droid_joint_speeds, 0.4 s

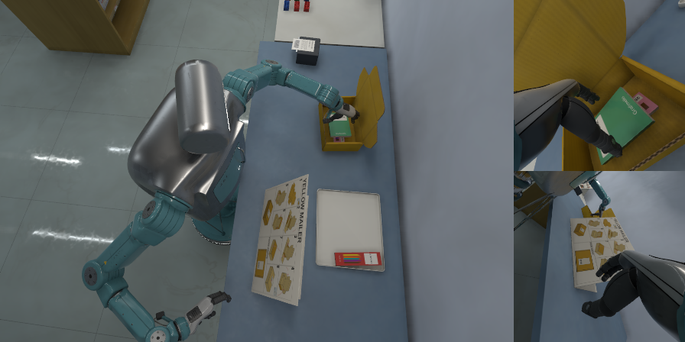R joints -42 44 54 115 118 -73 -95, 297 -422 907, 44 17 -88, 29 90 32, 58, tips 15 10 124, 21 83 125, 4 83 125. L joints 5 55 5 113 29 -77 39, 456 481 857, -4 10 -99, -91 -41 -1, 96, tips 14 8 124, 20 -101 125, 4 -104 125. Torso joints 277. Base. Camera 397 -254 1920, -17 31 -93, 91 41 -3

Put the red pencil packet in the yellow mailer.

[0.00, 0.00, 0.00, 0.00, 0.00, 0.00, 0.00, 0.40, 0.000, 0.000, 0.000, 0.000, 0.000, 0.000, 0.000, 0.000, 0.000, -0.23, 0.21, 0.34, 0.26, 0.59, 0.14, -0.55, 0.00, 0.001, 0.004, -0.001, 0.002, -0.002, 0.000, 0.000, 0.000, 0.000, 0.000, 0.000, 0.000, 0.000]
